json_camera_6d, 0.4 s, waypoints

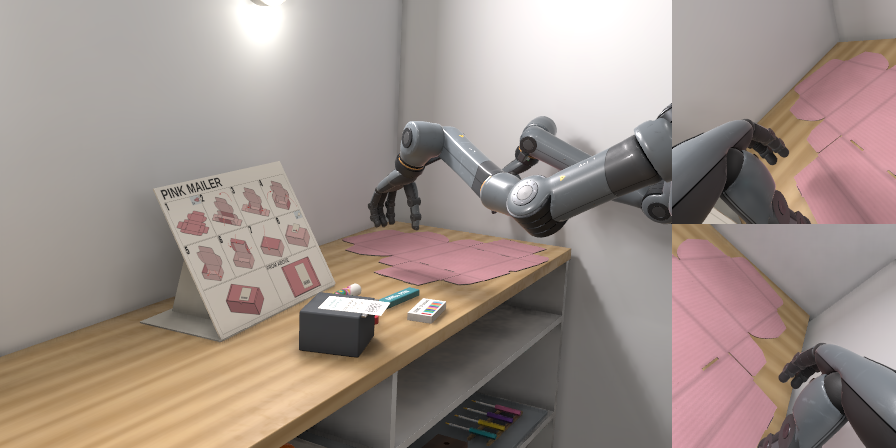R 459 -44 2291, 16 96 22, -74 -3 67, 70, tips 17 5 124, 27 89 125, 6 93 125, -16 90 121. L 148 -6 1963, 10 97 21, 63 10 -77, 73, tips 17 -2 124, 28 -91 125, 6 -93 125, -17 -91 121. Base. Camera 1406, 2 -98 -22
{"right": {"position": [0.459, -0.044, 2.291], "rotation": [-0.652, 0.271, -0.709, -0.741, -0.027, 0.671], "gripper": 0.070, "thumb": [0.017, 0.005, 0.124], "index": [0.027, 0.089, 0.125], "middle": [0.006, 0.093, 0.125], "ring": [-0.016, 0.090, 0.121]}, "left": {"position": [0.148, -0.006, 1.963], "rotation": [0.771, -0.212, 0.600, 0.629, 0.104, -0.771], "gripper": 0.073, "thumb": [0.017, -0.002, 0.124], "index": [0.028, -0.091, 0.125], "middle": [0.006, -0.093, 0.125], "ring": [-0.017, -0.091, 0.121]}, "base": [0.000, 0.000, 0.000]}

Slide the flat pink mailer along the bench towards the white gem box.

{"right": {"position": [0.447, 0.023, 2.317], "rotation": [-0.650, 0.274, -0.708, -0.742, -0.032, 0.669], "gripper": 0.070, "thumb": [0.017, 0.004, 0.124], "index": [0.028, 0.089, 0.125], "middle": [0.006, 0.090, 0.125], "ring": [-0.017, 0.090, 0.121]}, "left": {"position": [0.130, 0.059, 2.018], "rotation": [0.792, -0.217, 0.570, 0.601, 0.111, -0.792], "gripper": 0.070, "thumb": [0.017, -0.004, 0.123], "index": [0.028, -0.089, 0.125], "middle": [0.006, -0.090, 0.125], "ring": [-0.017, -0.090, 0.121]}, "base": [0.000, 0.000, 0.000]}
